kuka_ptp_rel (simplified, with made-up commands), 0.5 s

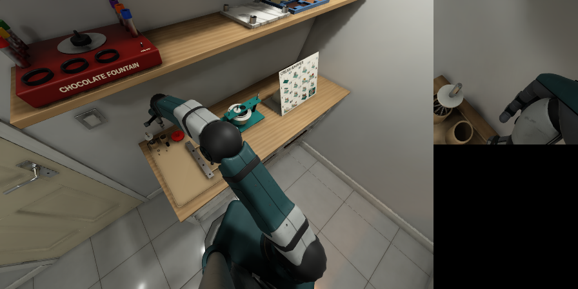R joints -68 53 61 29 0, 328 696 180, 0 -1 -100, 37 93 -1, 13, tips 15 27 124, 15 66 125, 6 44 74. Torso joints 704. Base. Head 26 58. Camera 2 203 782, 48 23 -85, 43 -90 0

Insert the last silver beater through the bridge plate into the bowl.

PTP_REL {A1 -5.18, A2 9.28, A3 -16.50, A4 7.17, A5 0.40}
GRIP(13.1)
